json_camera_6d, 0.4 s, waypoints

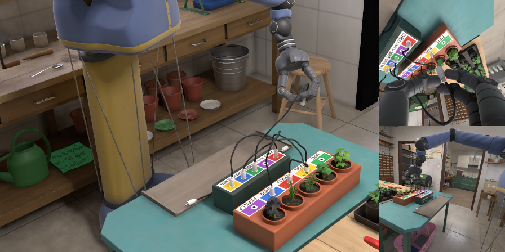R 377 -86 1832, 26 95 -20, 95 -29 -13, 0, tips 0 -13 159, 15 14 163, -15 0 157. Base. Camera 1878, -7 -88 -47
{"arm": {"position": [0.377, -0.086, 1.832], "rotation": [0.178, 0.155, 0.972, 0.949, -0.287, -0.129], "gripper": 0.000, "thumb": [0.000, -0.013, 0.159], "index": [0.015, 0.014, 0.163], "middle": [-0.015, 0.000, 0.157]}, "base": [0.000, 0.000, 0.000]}

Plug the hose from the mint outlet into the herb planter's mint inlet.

{"arm": {"position": [0.431, -0.021, 1.815], "rotation": [0.393, 0.214, 0.894, 0.901, -0.283, -0.328], "gripper": 0.000, "thumb": [0.000, -0.004, 0.153], "index": [0.015, -0.002, 0.156], "middle": [-0.015, 0.000, 0.157]}, "base": [0.000, 0.000, 0.000]}
